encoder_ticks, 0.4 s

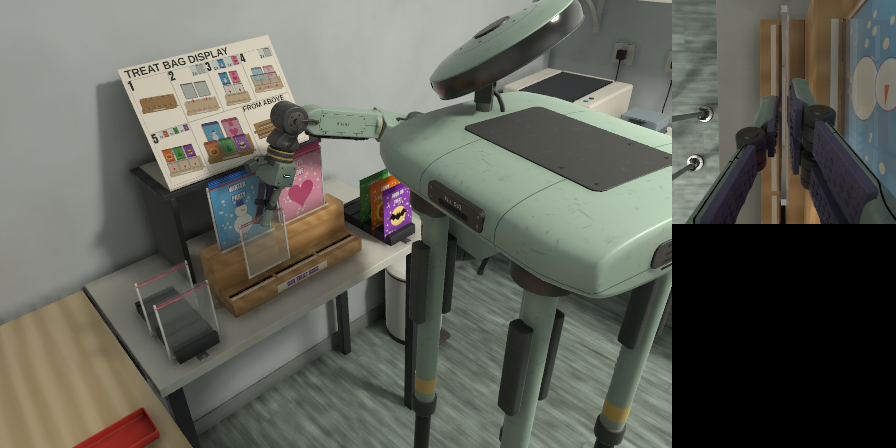R joints 29 101 -64 116 -65 83 -9, 545 300 209, -8 40 -91, 98 21 1, 7. Torso joints 611. Base. Camera -517 619 862, 77 -37 -53, -46 -88 -6
2374,3197,1316,3365,1311,2996,1949,7,611,0,0,2048

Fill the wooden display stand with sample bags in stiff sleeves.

2526,3144,1361,3400,1350,3072,1841,0,611,0,0,2048
